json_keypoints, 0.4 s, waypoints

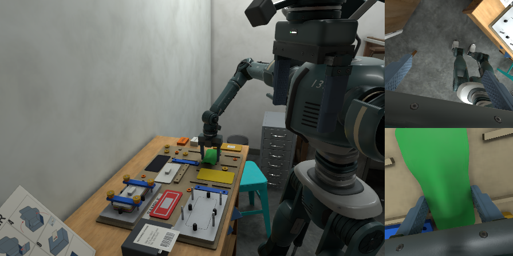R 280 -446 26, 0 2 -100, -88 48 1, 67. L 331 301 525, 0 0 -100, 0 -100 0, 110. Base. Camera 549 628 649, -16 -91 -39, -98 18 -3
{"right": {"points": [279.8, -448.3, 145.6, 318.4, -466.5, 25.4, 242.2, -425.3, 25.9]}, "left": {"points": [331.0, 301.5, 645.1, 331.2, 236.5, 525.2, 331.1, 366.5, 525.1]}, "base": [0.0, 0.0, 0.000]}

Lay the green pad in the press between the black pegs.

{"right": {"points": [284.9, -436.6, 177.5, 323.3, -454.8, 57.3, 247.6, -413.8, 57.7]}, "left": {"points": [331.1, 301.4, 645.1, 331.2, 236.3, 525.1, 331.1, 366.3, 525.1]}, "base": [-0.1, 0.0, 0.000]}
